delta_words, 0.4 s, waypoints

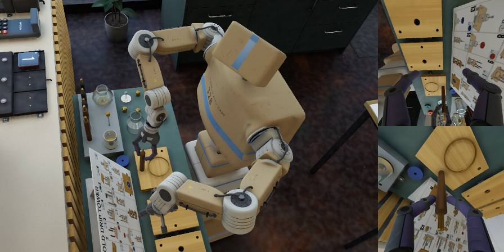R -21 1319 709, -17 94 -29, 86 0 -52, 20, tips 0 -18 145, 0 19 146. L 48 1258 447, -4 98 17, -97 0 -25, 90, tips 0 53 146, 0 -53 146. Base. Camera 1436, 11 83 55, 99 -13 0

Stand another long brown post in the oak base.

R right 0 open 18t500491500i500509500 L right 0 open 1t500500500i500500500 B500500500
